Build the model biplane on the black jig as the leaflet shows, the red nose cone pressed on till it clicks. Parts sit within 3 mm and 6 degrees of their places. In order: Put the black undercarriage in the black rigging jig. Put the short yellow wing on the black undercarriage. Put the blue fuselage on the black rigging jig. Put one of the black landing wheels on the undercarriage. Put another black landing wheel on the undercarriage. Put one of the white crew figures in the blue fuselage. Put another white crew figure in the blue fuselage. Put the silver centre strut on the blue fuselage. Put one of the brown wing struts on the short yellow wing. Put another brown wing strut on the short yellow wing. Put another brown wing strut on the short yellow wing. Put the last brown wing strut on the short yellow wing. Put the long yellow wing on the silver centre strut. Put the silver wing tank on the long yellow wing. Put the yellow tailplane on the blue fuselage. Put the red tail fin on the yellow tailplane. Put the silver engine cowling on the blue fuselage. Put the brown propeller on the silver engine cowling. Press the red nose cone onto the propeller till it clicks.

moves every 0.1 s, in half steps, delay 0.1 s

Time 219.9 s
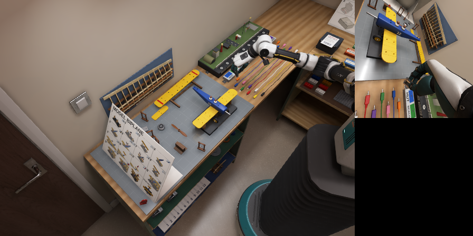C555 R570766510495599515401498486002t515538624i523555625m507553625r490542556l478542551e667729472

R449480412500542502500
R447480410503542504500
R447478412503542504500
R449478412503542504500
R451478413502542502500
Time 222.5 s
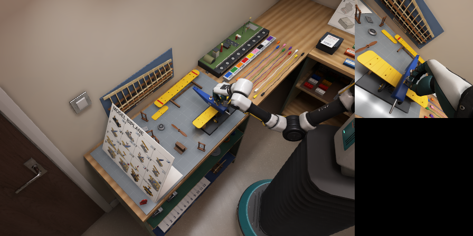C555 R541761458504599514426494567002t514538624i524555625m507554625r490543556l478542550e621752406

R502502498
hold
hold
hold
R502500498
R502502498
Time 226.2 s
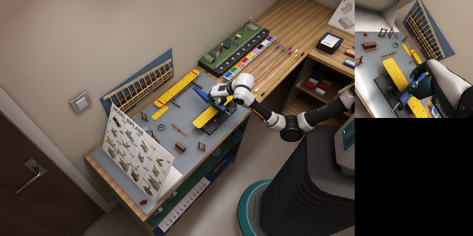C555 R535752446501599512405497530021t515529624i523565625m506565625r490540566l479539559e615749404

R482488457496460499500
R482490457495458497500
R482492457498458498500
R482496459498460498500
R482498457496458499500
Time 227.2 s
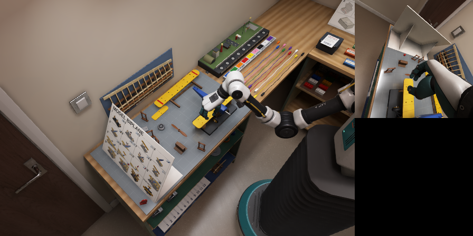C555 R525751425499600506408501461021t515529624i523565625m506565625r490540566l479539559e608742406

R480522457496458499500
R482532457496458499500
R482544457496460499500
R482550457496460499500
R482554459496460499500
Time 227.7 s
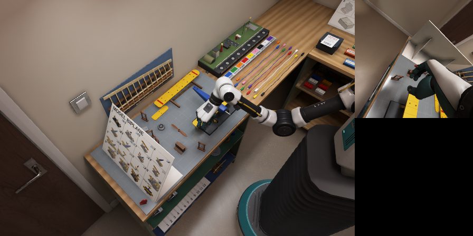C555 R520760415499600502427501432021t515529624i523565625m506565625r490540566l479539559e605739406

R483554461498462498500
R485552464498466498500
R488548470498472500500
R492540477498480500500
R495532485498488500500
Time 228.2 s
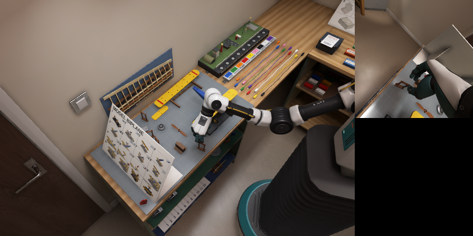C555 R516773408500600500448501414021t515529624i523565625m506565625r490540566l479539559e601734406

R498520490500494500500
R501512496
R502502498
hold
hold
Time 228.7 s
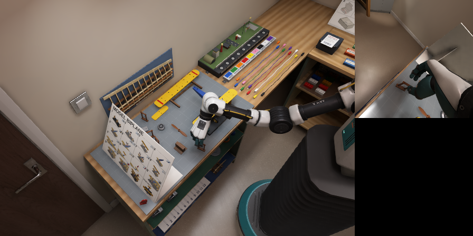C555 R516777407500600500451501413021t515529624i523565625m506565625r490540566l479539559e600734406

R502506498
R502514498498498500500
R502522498
R502524498
R502522498
R502516498
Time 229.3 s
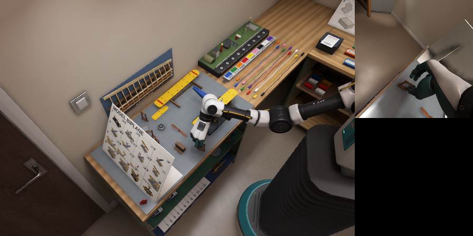C555 R516782407501600499451500413021t515529624i523565625m506565625r490540566l479539559e600734407

R502506498
hold
hold
Rt500505500i500496500m500495500
hold
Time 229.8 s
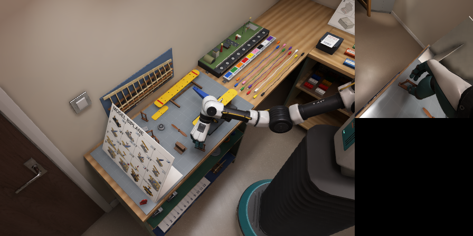C555 R516784407500600499451500413020t515530624i523564625m506564625r490540566l479539559e600734407

Rt500505500i500496500m500495500
Rt500504500i500495500m500495500
Rt500504500m500495500
Rt500504500i500495500m500495500
Rt500504500i500495500m500494500
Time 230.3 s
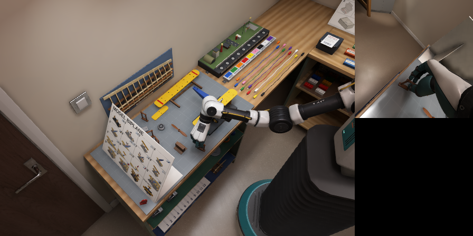C555 R516784407500600499451500413005t515537624i524557625m506556626r490540566l479539559e600734407

Rt500501500i500495500m500494500
Rt500503499i500499499m500499499
Rt501509497i499498499m499498498r500500499l500501499
Rt501515495i499497498m499497497r500500497l501500498
Rt501514495i499495498m499494497l501500497
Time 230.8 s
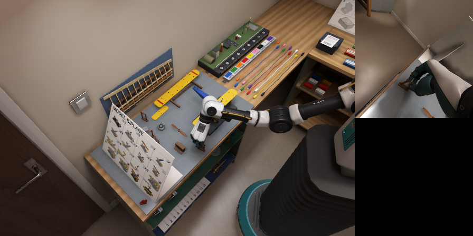C555 R516784407500600499451500413002t516538624i524556626m506555626r490540565l479539558e600734407

Ri499493498m500493497r500500497l501501497
Rr500500497l501500497
Rr500500497l500500498
Rr500500497l500500498
hold
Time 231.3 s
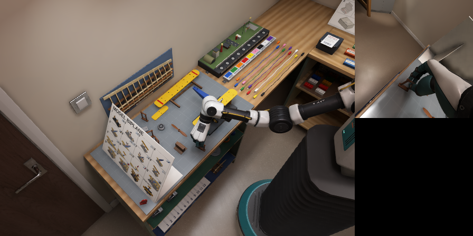C555 R516784407500600499451500413001t515538624i524555626m507554626r491540560l479540554e600734407

Rr500501497l500501498
R502496498
R502492498
R502484498r499501498l500501499
R502474500
R503460506500502502500
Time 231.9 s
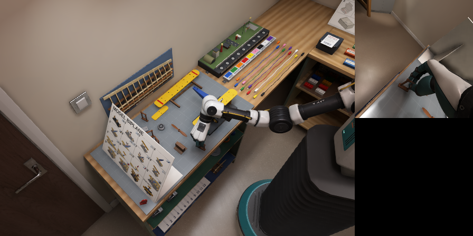C555 R516781407500600499451500413001t515538624i524555626m507554626r490542557l478541552e600734407

R507446515
R511432528498504500500r500502499l500501499
R515418540498506500500
R518408554498508500500
R521406559496508501500
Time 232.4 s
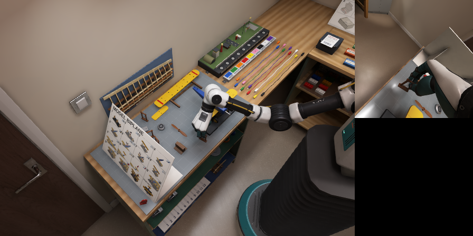C555 R518765415499600498448498415001t515538624i524555626m507554626r490543556l478542551e601734412

R523404567496510499500
R523404567496510499500
R525406569496510501500
R530414572496508501500
R537428577496508501500
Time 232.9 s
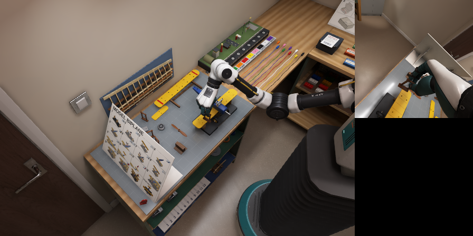C555 R524743432498600495441495419001t515538624i524555626m507554626r490543556l478542551e602730427

R544444581496508501500
R550464586496510501500
R556478593498510500500
R560492595498508502500
R564502596498508502500
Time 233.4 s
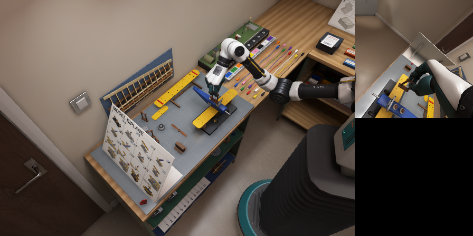C555 R536735454497600493435492424001t515538624i524555626m507554626r490543556l478542551e612729447

R565514588498506502500
R566526581500506500500
R566542573
R567554565
R563562555
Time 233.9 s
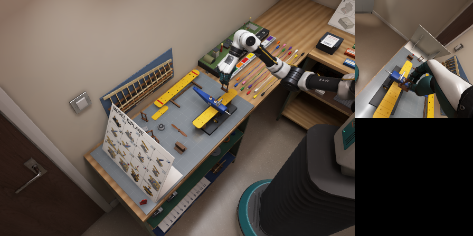C555 R552743475496600492432491427001t515538624i524555626m507554626r490543556l478542551e632729463

R555564545502502500500
R543558533
R533546522
R521532512
R511520504
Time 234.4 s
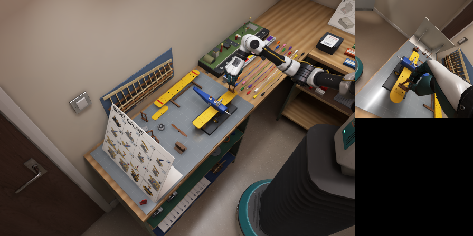C555 R561757484496600493432492427001t515538624i524555626m507554626r490543556l478542551e644730468

R502510500
hold
hold
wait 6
Rt501512496i498493497m499493496
hold
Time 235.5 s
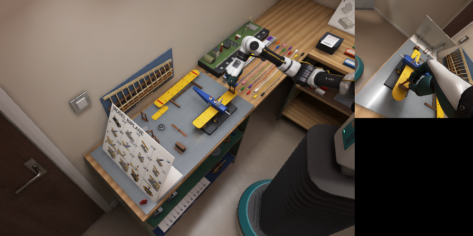C555 R562759484496600493432492427001t515538624i524555626m507554626r490543556l478542551e644731468

R502496498500498502500
R502498498498498502500
R502502498
R502508498498500502500
R502510498
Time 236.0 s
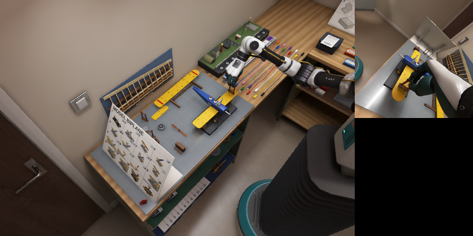C555 R561759484495600492433491427001t515538624i523555625m506554625r490543556l478542551e644731468

R504508497
R502506498
R502506498
R502506498
hold
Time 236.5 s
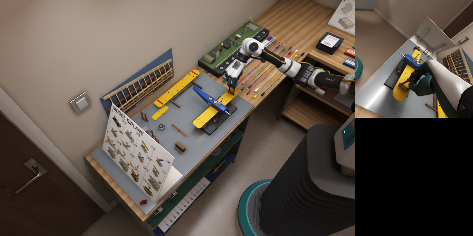C555 R561762484494599492433490427001t515538624i523555625m506554625r490543556l478542551e645731467

hold
hold
R502498498500500498500
R501492496
R501488496
R501484496
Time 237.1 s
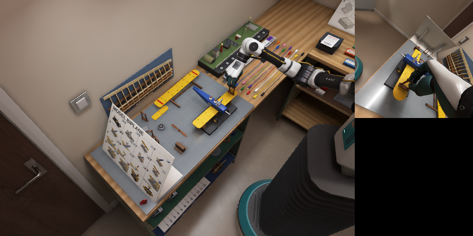C555 R562761484495600492433490427001t515538624i523555625m506554625r490543556l478542551e645731467

R502486498
hold
hold
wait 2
Rm500495498
hold
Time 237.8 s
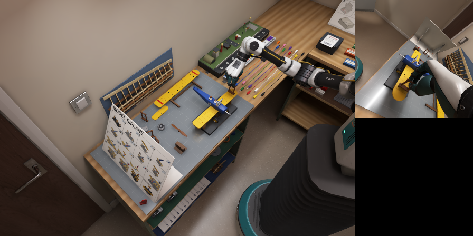C555 R562760484495600492433490427001t515538624i523555625m506554625r490543556l478542551e645731468

hold
hold
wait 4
R499496496504502499500
R499498494506504499500
R499502494506504499500
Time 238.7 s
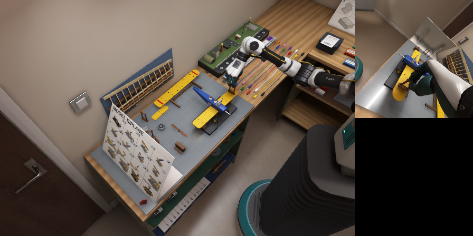C555 R561760484495600493432492427001t515538624i523555625m507554625r490543556l478542551e645731467

R501506496
R500506498i499494498m499493497
R502506498
R502504498
R502504498
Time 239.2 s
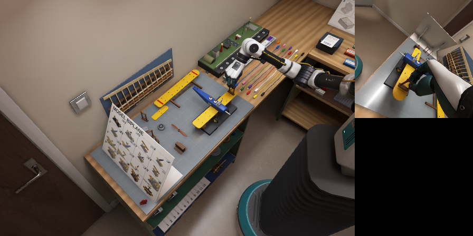C555 R561762484495600495431493428001t515538624i523555625m507554626r490543556l478542551e645732467

R502502498
R501500496
hold
hold
hold
hold
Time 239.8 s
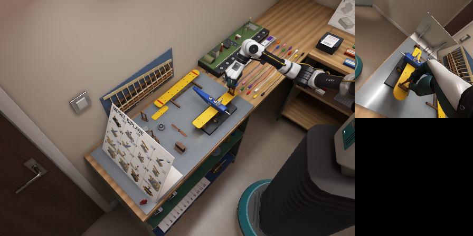C555 R561763484495600495431493428003t515537624i524555625m506554626r490543556l478542551e645733466

Rt500506498i500497498m499497498
Rt501500500i500499500m500499500
Rt500498500i500502500m500502500
Rt500496500i500504500m500504500
Rt500496500i500505500m500505500
hold
Rt500499500m500503500r500498504l500498504
Rl500499503
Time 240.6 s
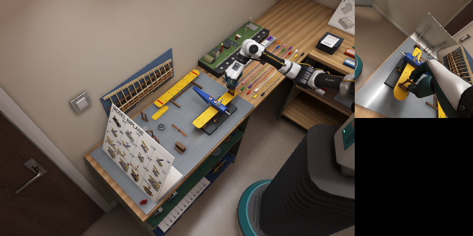C555 R561763484495600495431493428012t515533624i524560626m507560626r490543556l478542551e645733466

R502494498r500498507l501498506
R502490498r500500504
R502480498r500500502l500500503
R502470498r500500502l500500502
R500466498r500500502l500500502
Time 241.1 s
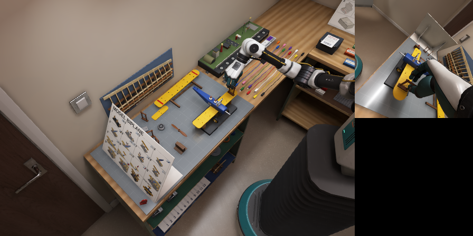C555 R561760484495600495431493428013t515533624i524560626m506561626r490541563l478540557e645732467

R500468498
R502478498r500500502
hold
Rr500499501l501499501
Rr500499501
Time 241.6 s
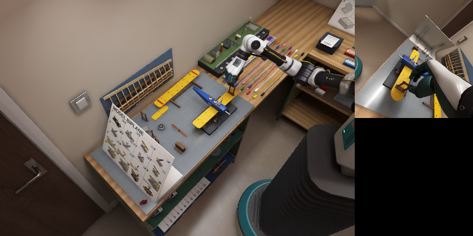C555 R561756484495600495431493428013t515533624i524560626m506561626r490540566l479539560e645730468

hold
R502496498t500496500i500504500m500504500
R507492503500498502500
R514486510502494502500
R526478522504490501500
R538472530505486503500
R551464544507482505500
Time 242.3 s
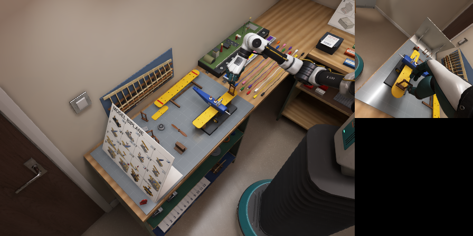C555 R565754487495600496435494425020t515529624i524564626m506564626r490540566l479539560e648727472

R560458552507480505500
R568452559509476504500
R570450560509476504500
R568450559509476504500
R563452555507476505500
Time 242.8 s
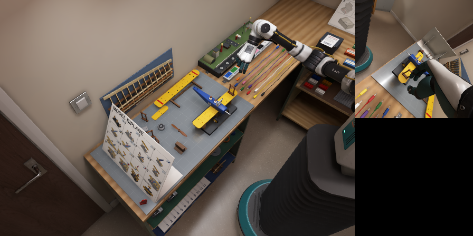C555 R579744502490600502450497414020t515529624i524564626m506564626r490540566l479539560e657714480

R555458547507480503500
R546466538507484503500
R533476526504488501500
R524482518502492502500
R511490506
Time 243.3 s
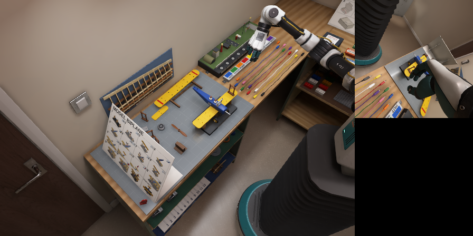C555 R591736512487599505463500407020t515529624i524564626m506564626r490540566l479539560e659707483

R504494499502498500500
hold
hold
hold
hold
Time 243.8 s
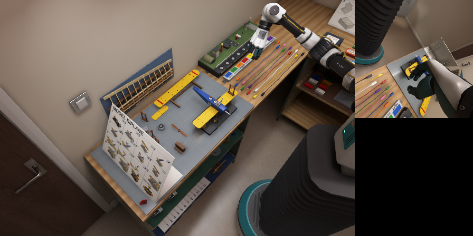C555 R591735513487599505465500406020t515529624i524564626m506564626r490540566l479539560e659707483

hold
B503499506
B508498516
B514497529
B519496540
B525495551
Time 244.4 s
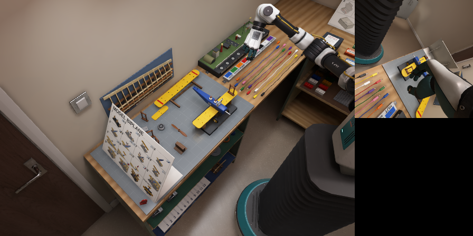C555 R577735510486599504471500404020t515529624i524564626m506564626r490540566l479539560e645707485

B530495560
B534494568
B536494574
B538494579
B540494581
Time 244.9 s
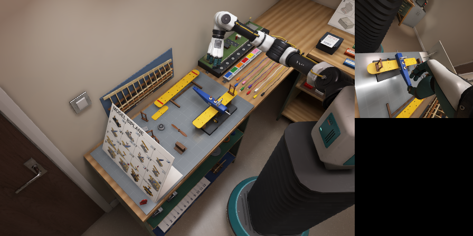C555 R525736492486599501496500400020t515529624i524564626m506564626r490540566l479539560e598707485

B540493582
B539494581
B538494579
B537494574
B533494566
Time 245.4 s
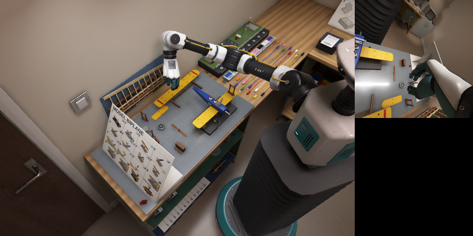C555 R473736456487599497524500403020t515529624i524564626m506564626r490540566l479539560e546707470

B529495559
B524496550
B519496540
B513497528
B507498516
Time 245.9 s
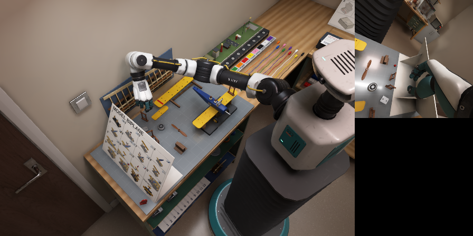C555 R448735428487599495540500409020t515529624i524564626m506564626r490540566l479539560e518707455

hold
hold
hold
hold
hold
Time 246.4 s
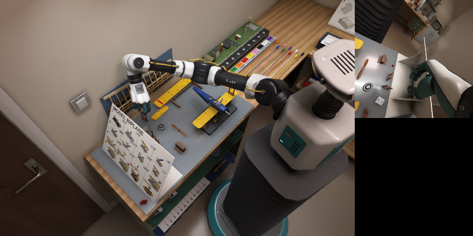C555 R448735428487599495541500409020t515529624i524564626m506564626r490540566l479539560e517707454

hold
hold
hold
hold
hold
hold
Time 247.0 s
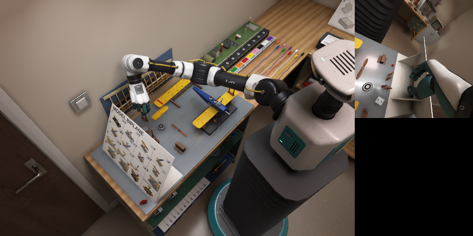C555 R447735427487599494541500409020t515529624i524564626m506564626r490540566l479539560e517707454

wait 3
R504508499
R504520499
R504540497
R504556497
R503574495
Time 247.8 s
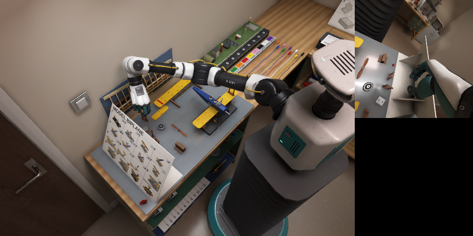C555 R447741427487599495541500409020t515529624i524564626m506564626r490540566l479539560e518709454

R504588497
R504598497
R504598497
R503588495
R504576497500500500500
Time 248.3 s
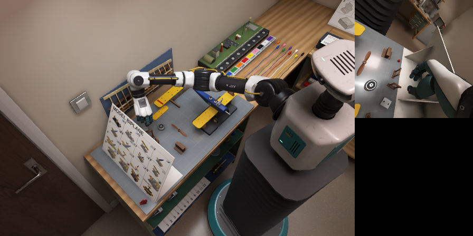C555 R447764427487599494541500409020t515529624i524564626m506564626r490540566l479539560e519719449

R504556497
R504540497
R504522497
R504510499
hold
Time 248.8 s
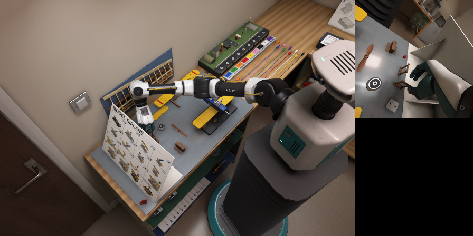C555 R447776427488599494541500409020t515529624i524564626m506564626r490540566l479539560e519723446

hold
hold
R504504497
R503514495500498500500
R503524495
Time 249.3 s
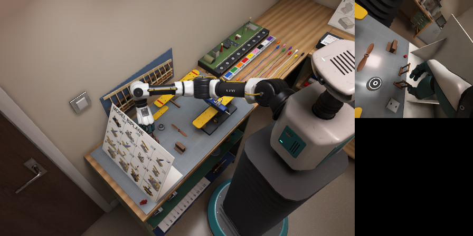C555 R447778427487599494542500409020t515529624i524564626m506564626r490540566l479539560e519724445

R501524496
R504522497
R504516497
hold
hold
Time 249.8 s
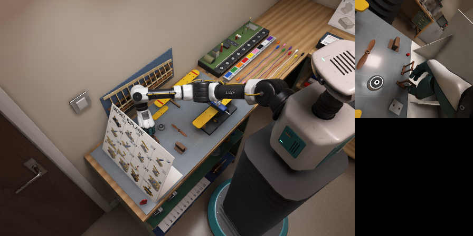C555 R447784426488599494542500409020t515529624i524564626m506564626r490540566l479539560e518725441

R504496499
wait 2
Rt500505500i500494500m500494500
hold
Rt500505500i500494500m500494500
Rt500505500i500494500m500494500
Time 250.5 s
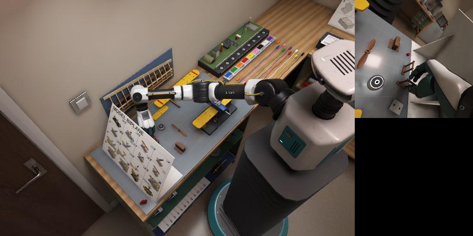C555 R447784426488599494542500409010t515534624i524559626m506559626r490540566l479539560e518725441

Rt500504500i500494500m500494500
Rt500504500i500494500m500494500
Rt500501499i500497499m500498499
Rt500506498i499497498m500498498r500500499l500500499
Rt501512496i499496498m499496497r500500497l500500497
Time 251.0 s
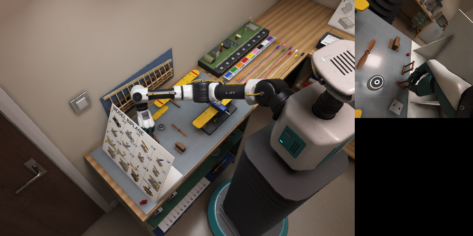C555 R447784426488599494542500409003t515535624i524553625m507554626r490540566l479539560e518725441

Rt501515495i498495498m499495497l501500497
Rm499494497r500500497
Rt501512496i498493497r500500497l501501497
hold
Rr500500497
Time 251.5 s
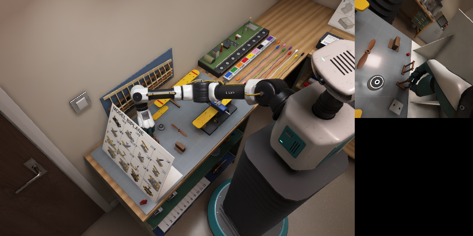C555 R447784426488599494542500409001t515538624i523554625m506554625r490540561l479540555e518725441

Ri499494498r500500497l500500498
hold
R504492497r500501497l500500498
R504488497
R504480499
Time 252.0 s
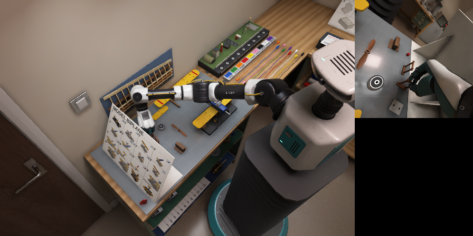C555 R447783426488599494542500409002t515538624i524554625m506554625r490541558l479540552e518725442

R504470499r499501499l500501499
R504450499
R504434497
R501414496r500502499l500501499
R501402494500502500500
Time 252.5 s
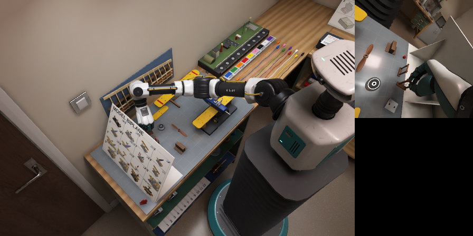C555 R447771426487599494542500409002t515538624i524554625m506554625r490542557l478541551e519721447

R501390494
R503386493498502500500
R503380493498502500500
R501382494498504500500
R500392488500506500500
